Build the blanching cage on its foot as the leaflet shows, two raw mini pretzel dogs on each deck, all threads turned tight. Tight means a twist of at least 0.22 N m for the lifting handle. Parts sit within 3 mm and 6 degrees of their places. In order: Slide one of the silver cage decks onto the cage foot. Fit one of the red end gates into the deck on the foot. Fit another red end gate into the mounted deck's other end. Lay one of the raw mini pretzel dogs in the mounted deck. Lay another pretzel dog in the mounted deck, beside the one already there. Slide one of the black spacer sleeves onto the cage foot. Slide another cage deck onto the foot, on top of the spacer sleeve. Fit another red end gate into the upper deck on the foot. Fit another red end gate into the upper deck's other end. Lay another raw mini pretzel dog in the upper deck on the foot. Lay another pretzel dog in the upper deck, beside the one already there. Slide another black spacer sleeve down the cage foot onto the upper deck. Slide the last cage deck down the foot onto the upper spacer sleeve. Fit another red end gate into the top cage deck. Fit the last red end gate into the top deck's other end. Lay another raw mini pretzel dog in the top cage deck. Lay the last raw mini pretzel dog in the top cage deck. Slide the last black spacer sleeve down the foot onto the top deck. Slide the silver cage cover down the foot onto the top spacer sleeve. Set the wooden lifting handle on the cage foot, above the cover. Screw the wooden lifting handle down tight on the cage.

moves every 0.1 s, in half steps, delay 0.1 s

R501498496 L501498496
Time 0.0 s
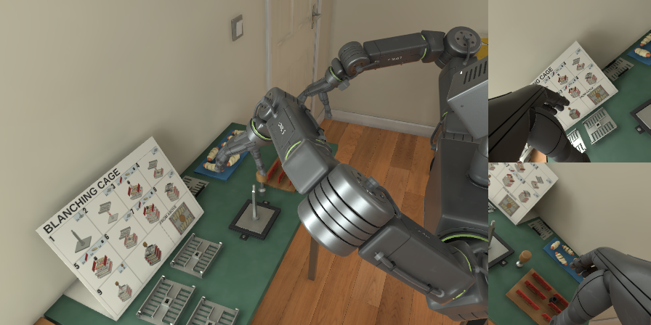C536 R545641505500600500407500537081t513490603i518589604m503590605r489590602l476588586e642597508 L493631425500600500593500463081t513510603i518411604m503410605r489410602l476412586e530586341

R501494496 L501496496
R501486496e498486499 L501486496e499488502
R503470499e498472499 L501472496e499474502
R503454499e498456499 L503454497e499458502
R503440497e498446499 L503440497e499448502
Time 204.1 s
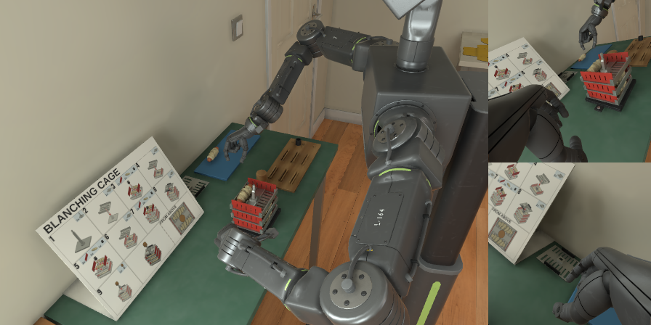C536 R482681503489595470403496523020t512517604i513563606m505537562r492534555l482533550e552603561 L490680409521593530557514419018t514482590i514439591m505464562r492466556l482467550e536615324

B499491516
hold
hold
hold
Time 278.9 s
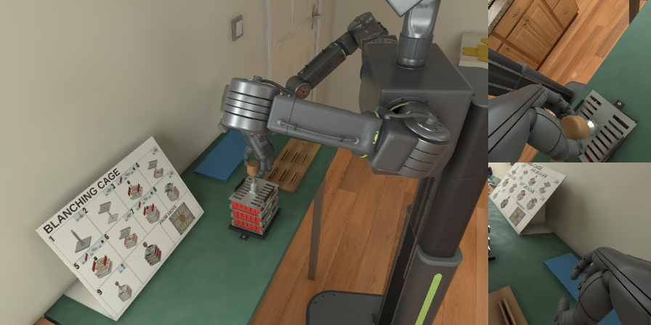C536 R510681538489593465401486496018t514518590i514561592m505537562r491534555l482533550e597603575 L498660464475594522427466560033t513483605i518437605m504438605r490443602l476440592e500580404

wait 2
Lt500495499i500503500m500502499
Lt500499500i500501500m500501500
Lt500501500i500499500m500499500r500499500l500499500
Lt500501500i500498500m500498500r500498500l500498500
Lt500502500i500498500m500497500r500497500l500497500
Lt500502500i500497500m500497500r500497500l500497500
Lt500506500i500495500m500496500r500492500l500492500
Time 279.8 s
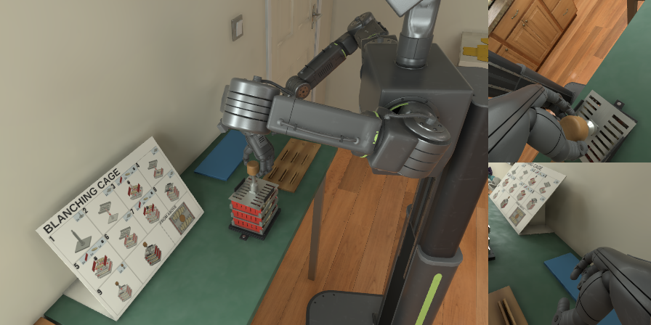C536 R510681538489593465401486496018t514518590i514561592m505537562r491534555l482533550e597603575 L498660464475594522428466560037t513485605i518435605m504435605r490441602l476438592e500580404

Lt500505500i500497500r500491500l501493500
Lt500503500l500494500
hold
L503498499500490500500
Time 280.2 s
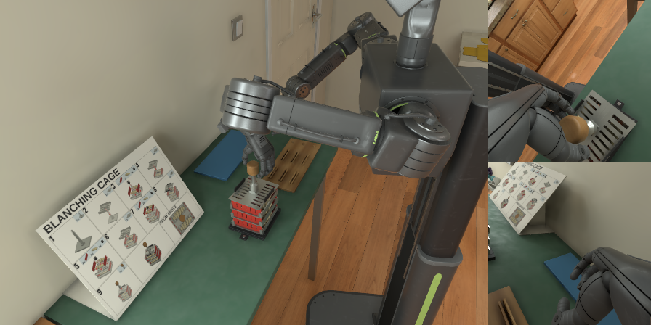C536 R510681538489593465401486496018t514518590i514561592m505537562r491534555l482533550e597603575 L498660464475594522428466560046t513490605i518432605m503432605r490432602l477430592e500580404

L503498499500468500500e502496501
L504498501500436500500
L504498501499400502500e501490490
L503498503499374502500
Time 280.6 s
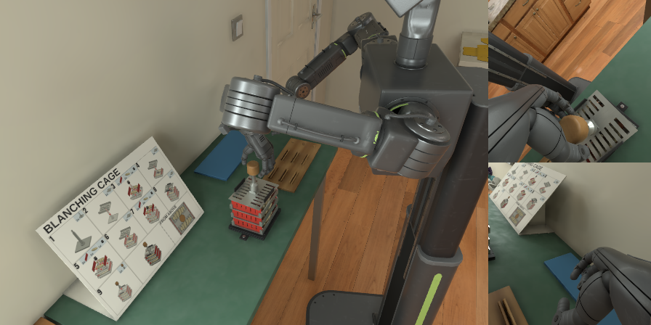C536 R510681538489593465401486496018t514518590i514561592m505537562r491534555l482533550e597603575 L498660464471594517417466545046t513490605i518432605m504432605r490432602l476429592e500580404

L503498503500358500500e496504467
L503498505500352500500e493516458
L501498504501350498500e494514454
L499498504503350499500e497504457
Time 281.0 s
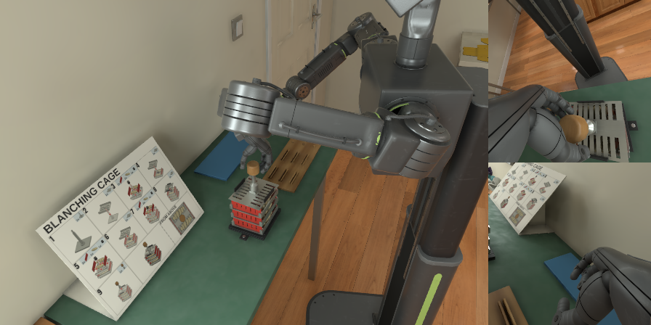C536 R510681538489593465401486496018t514518590i514561592m505537562r491534555l482533550e597603575 L498660464467594491409465477046t513490605i518432605m504432605r490432602l476429592e500580400

L499498504503350499500
L497498501502350501500e507476473
L497498501502348501500e510466482
L498498499503348499500e509472486
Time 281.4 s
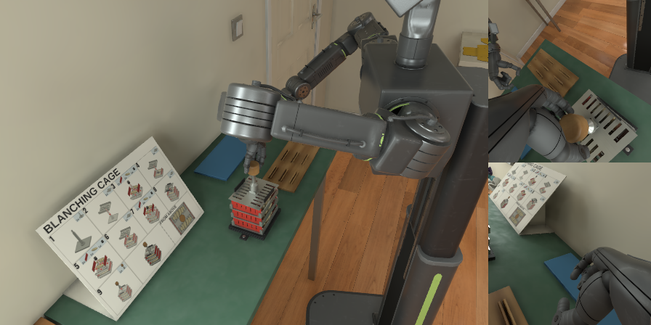C536 R510681538489593465401486496018t514518590i514561592m505537562r491534555l482533550e597603575 L498660464483594470455465418046t513490605i518432605m504432605r490432602l476429592e500578394

L496498499503348499500e509472497
L497498497503350499500e507480498
L497500497503350499500e502496501
L497498497502350501500e499504504
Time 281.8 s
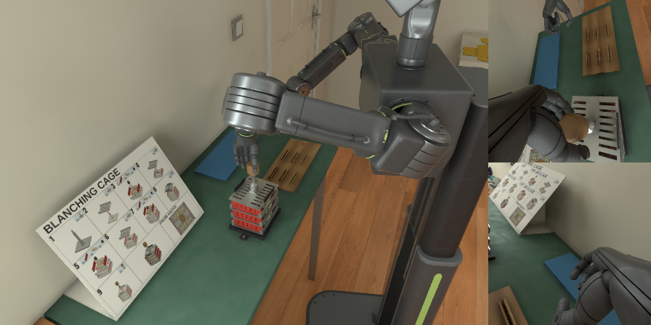C536 R510681538489593465401486496018t514518590i514561592m505537562r491534555l482533550e597603575 L498660464511594467529465411046t513490605i518432605m504432605r490432602l476429592e502573393

L497498495502348501500e494518506
L498498493502348501500e491528510
L498498493500348500500e489534515
L499500491500348500500e495518530
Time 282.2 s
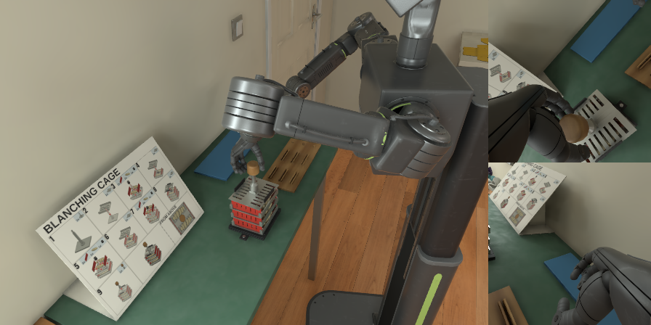C536 R510681538489593465401486496018t514518590i514561592m505537562r491534555l482533550e597603575 L498660464532594486585465459046t513490605i518432605m504432605r490432602l476429592e501575393

L501500492500348500500e500504544
L504500493499356502500e504494547
L504498493497374501500e509480549
L504498493498402499500e511478544
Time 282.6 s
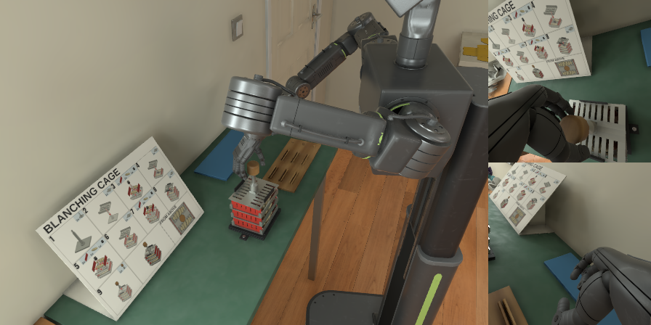C536 R510681538489593465401486496018t514518590i514561592m505537562r491534555l482533550e597603575 L498660464532594513588465533046t513490605i518432605m504432605r490432602l476429592e501577397

L504498495498440499500
hold
hold
hold
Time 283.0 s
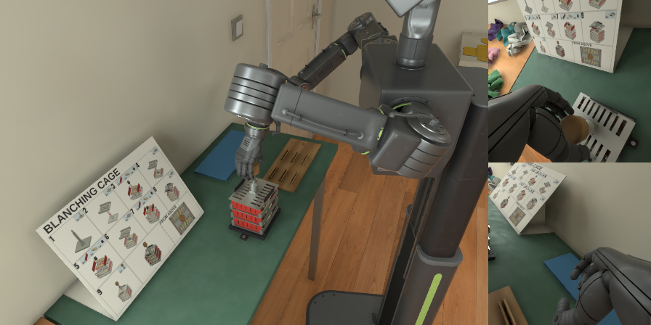C536 R510681538489593465401486496018t514518590i514561592m505537562r491534555l482533550e597603575 L498660464526594522572465560046t513490605i518432605m504432605r490432602l476429592e502574403

hold
Lt500497500i500502500m500502500r500502500
Lt500494500i500505500m500505500r500505500l501503500
Lt500494500i500505500
Lt500495500i500505500m500505500r500505500l500503499
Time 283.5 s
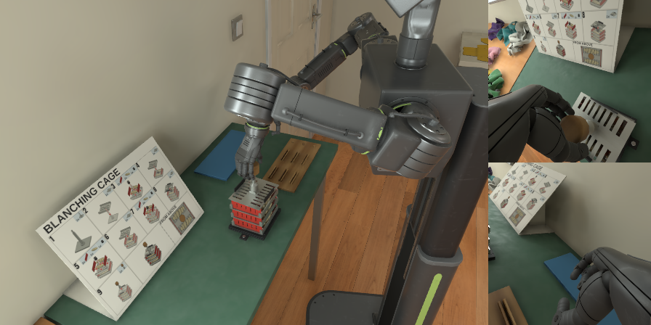C536 R510681538489593465401486496018t514518590i514561592m505537562r491534555l482533550e597603575 L498660464526594522572466561039t513486605i518435605m504435605r490435602l477431592e502574403

Lt500496500i500505500m500505500r500505500l500503499
Lt500500499i500499500m500505500r500505500l500504500
Lt500496499i500502500m500500499r500504500l500507500
Lt500491498i499504499m500501499
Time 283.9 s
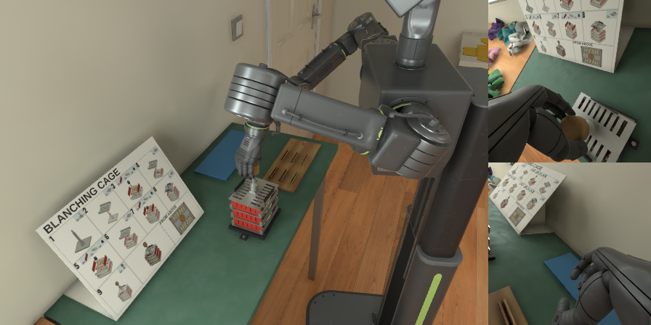C536 R510681538489593465401486496018t514518590i514561592m505537562r491534555l482533550e597603575 L498660464526594522572466561035t513485605i518436605m503438606r490441602l477436592e502574403

Lt500490498
L503500499500520500500m500503500
L501500498500546500500t501492499i500505499
L500500500500582500500
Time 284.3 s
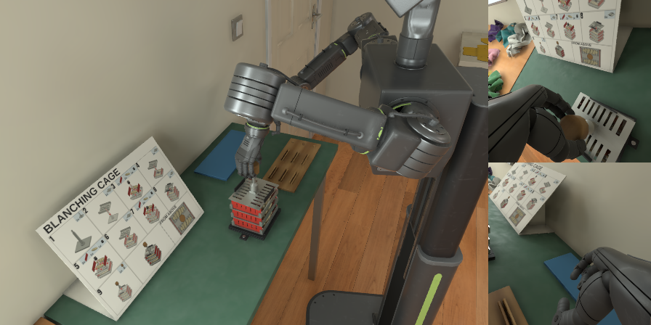C536 R510681538489593465401486496018t514518590i514561592m505537562r491534555l482533550e597603575 L498660464527594521574466558033t513482604i517436605m503437605r490442602l477441592e502574403

L499498502502614501500m500503499e496502467
L501498503502636501500e491520451
L503498503502646501500
L503500503500650500500t498493499
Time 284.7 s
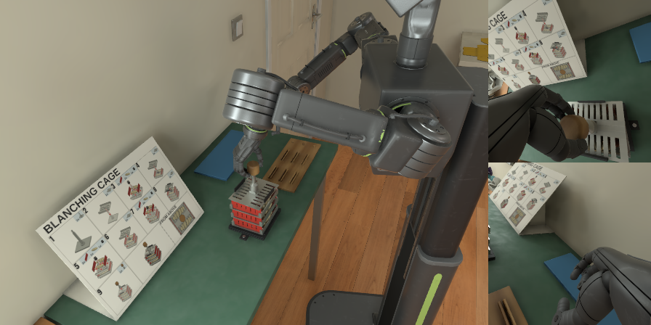C536 R510681538489593465401486496018t514518590i514561592m505537562r491534555l482533550e597603575 L498660464535594502594465506033t514482604i518436605m503438605r490442602l477441592e501574399

L505500504500652500500
L506500502500652500500
L508500501500652500500e495526471
L509500499500652500500e494528479
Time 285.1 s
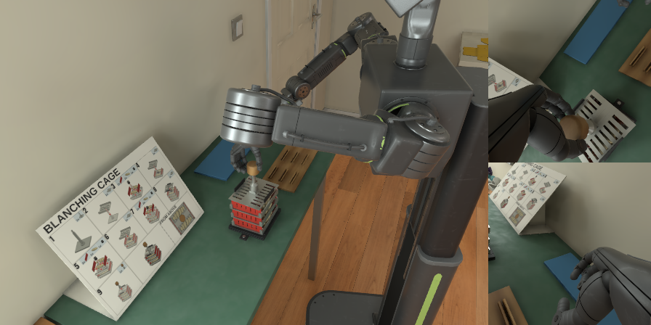C536 R510681538489593465401486496018t514518590i514561592m505537562r491534555l482533550e597603575 L498660464525594476568465436033t513482604i518436605m503437605r490442602l477441592e500579391

L509500499503650499500e492538485
L509500497503652499500e491546489
L508500496501652498500e490552497
L508500494500652500500
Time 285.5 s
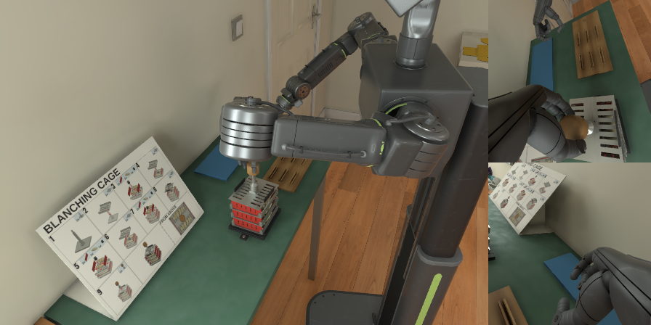C536 R510681538489593465401486496018t514518590i514561592m505537562r491534555l482533550e597603575 L498660464500594465500465406033t512482604i518436605m503437605r490442602l477441592e499584388

L508500494500652500500e493544523
L507500492500652500500e495530530
L507500492501652498500e497520537
L505500491500652500500e498506546
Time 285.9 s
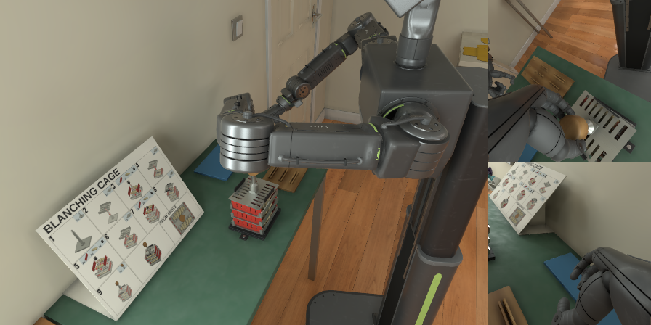C536 R510681538489593466401486496018t514518590i514561592m505537562r491534555l482533550e598603575 L498660464474594476431465436033t512482604i518436605m503437605r490442602l477441592e498591390

L503500490500652500500e502478551
L503500490500652500500e508452559
L501498492498652499500e513438563
L501498492498636499500e515442557
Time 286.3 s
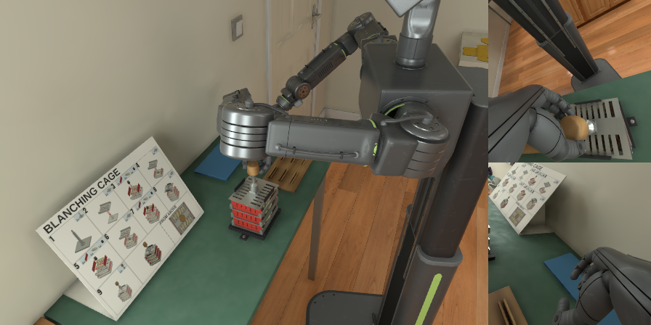C536 R510681538489593465401486496018t514518590i514561592m505537562r491534555l482533550e597603575 L498661464465594503407465507033t512483604i518437605m503438605r490442602l477441592e498589396

L500498494498614499500e515452545
L500500494500576500500
L501500496500542500500
L501498496
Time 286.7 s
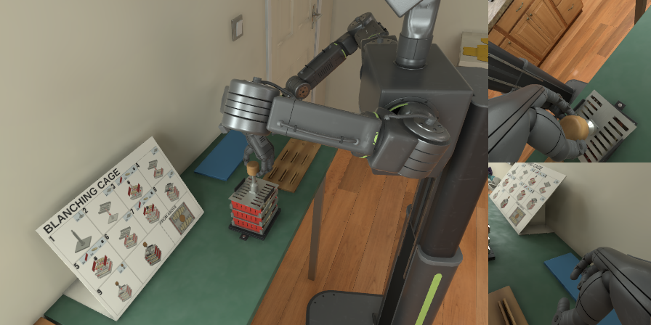C536 R510681538489593465401486496018t514518590i514561592m505537562r491534555l482533550e597603575 L498661464473594521426466558033t512483604i518437605m503438605r490442602l477441592e500581404

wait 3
Lt499495499i500502500m500502500
Lt500499500i500501500m500501500
Lt500501500i500499500m500499500r500499500l500499500
Lt500502500i500498500m500498500r500498500l500498500
Lt500502500i500498500m500497500r500497500l500497500
Lt500502500i500497500m500497500r500497500l500497500
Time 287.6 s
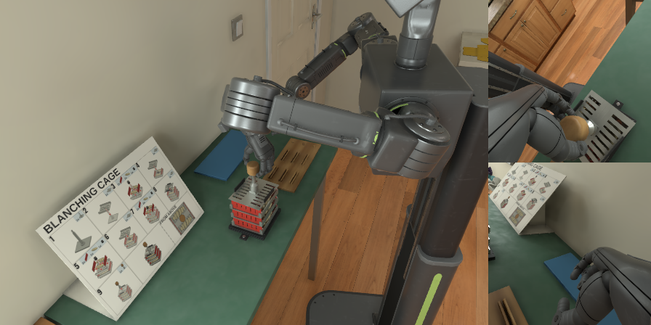C536 R510681538489593465401486496018t514518590i514561592m505537562r491534555l482533550e597603575 L498660464474594522429466561036t513485605i518436605m503436605r490441602l477439592e500580404

Lt500505500i500496500m500496500r500492500l500492500
Li500497500r500492500l500492500
Ll500494500
Lm501499500
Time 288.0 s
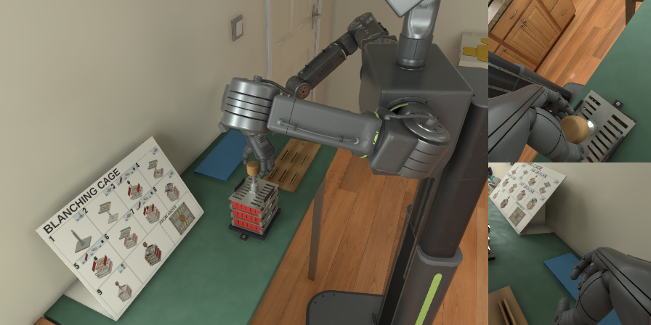C536 R510681538489593465401486496018t514518590i514561592m505537562r491534555l482533550e597603575 L498660464474594522429466561045t512489605i518432605m503432605r490433602l477431592e500580404

L503500499500492500500r500499500e503494505
L503500499500468500500
L504500499500436500500
L504498501500400500500e499494489
